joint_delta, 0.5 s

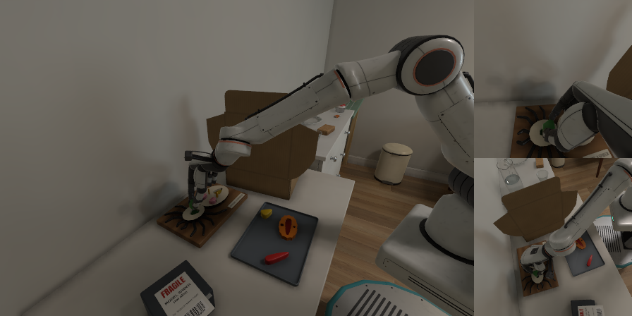R joints -43 35 86 -51 34 84, 658 490 86, 6 32 -94, 98 -20 -1, 11, tips 21 43 177, 22 86 178, 10 64 90, -14 61 79, -31 59 72. Torso joints 429. Camera 86 725 549, 71 -53 -46, -61 -79 -3

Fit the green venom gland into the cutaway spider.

R498517506466480548489t501512497i502488497m500499500r500500500l501499500
